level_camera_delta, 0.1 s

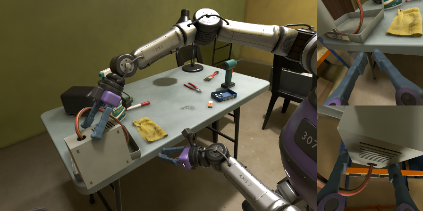R -220 334 490, -48 72 -49, 58 -15 -80, 85. L -18 519 569, -82 31 47, 50 0 87, 14. Camera 548, -3 48 88, 100 7 0

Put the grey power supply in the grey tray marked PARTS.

R504506501500500500491 L501499500500500500500
